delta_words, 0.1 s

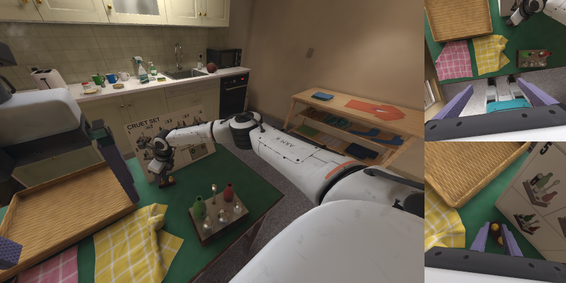R -247 552 433, -28 96 8, 28 0 96, 34. L -187 208 93, 0 100 0, 81 0 58, 128. Base. Head -35 37. Camera 605, 0 60 80, 100 0 0

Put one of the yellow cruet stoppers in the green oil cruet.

R down 11 tipaway 0 close 4 L right 0 B500500500
